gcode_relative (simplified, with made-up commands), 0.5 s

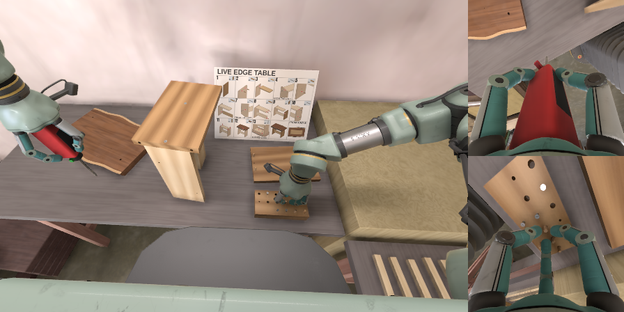R 378 -163 930, 0 0 -100, 49 -87 0, 17, tips 0 -16 146, 14 8 146, -14 8 147. L 387 428 1160, 0 -1 -100, -1 -100 1, 39, tips 0 25 145, 21 -17 146, -30 -11 146. Base. Head 2 53. Camera 100 5 1525, 60 2 -80, 4 -100 0

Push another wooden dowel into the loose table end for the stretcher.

T1 G91 G1 X-0.3 Y0.0 Z-15.5 A0.0 B-0.4 C0.0 S16.5
T2 G91 G1 X0.0 Y0.0 Z0.0 A0.0 B0.0 C0.0 S24.5
T2 M100 (middle) 0.2 0.8 -1.0
